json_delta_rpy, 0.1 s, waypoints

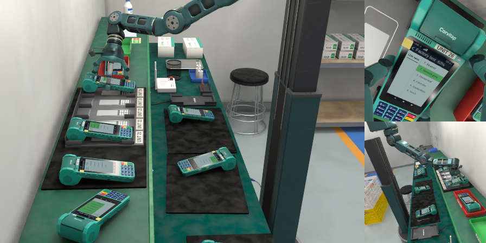R 596 -189 238, 17 2 -98, -2 -100 -3, 112, tips 0 -59 156, 58 34 152, -58 34 152. Base. Camera 459 1531 906, -9 -89 -44, -100 8 3

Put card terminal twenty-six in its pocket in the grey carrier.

{"arm": {"position": {"x": 0.0, "y": 0.0, "z": -12.0}, "rotation": {"roll": 0.0, "pitch": -0.1, "yaw": 0.0}, "grip": 0.67, "thumb": {"thumb_x": 0.0, "thumb_y": 29.3, "thumb_z": -2.5}, "index": {"index_x": -10.4, "index_y": -6.7, "index_z": 0.9}, "middle": {"middle_x": 12.4, "middle_y": -7.7, "middle_z": 1.1}}, "base": {"forward": 0.2, "left": 0.0, "turn_left": 0.0}}
